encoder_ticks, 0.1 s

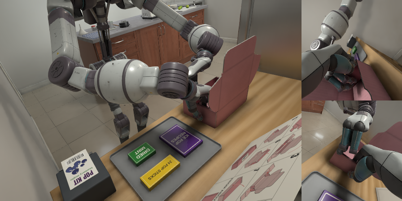R joints 63 26 -45 67 88 -74 -71, 788 -92 920, 8 13 -99, -1 99 13, 12, tips 22 45 152, 29 77 155, 6 77 155. L joints 58 26 -53 88 83 -48 -69, 739 -79 953, 42 -32 -85, 13 95 -29, 0, tips 46 -84 124, 29 -60 78, 8 -50 80. Torso joints 546. Base. Camera 1120 -558 1363, -68 49 -54, 65 75 -14
2768,2339,1533,2806,3047,1202,1244,12,22,45,152,29,77,155,6,77,155,2706,2342,1445,3047,2988,1506,1266,0,46,-84,124,29,-60,78,8,-50,80,546,0,0,2048

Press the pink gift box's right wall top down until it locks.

2776,2336,1534,2798,3047,1199,1241,16,22,41,153,29,77,154,6,77,154,2698,2340,1441,3035,2977,1522,1233,0,44,-65,141,29,-58,75,7,-50,80,544,0,0,2048
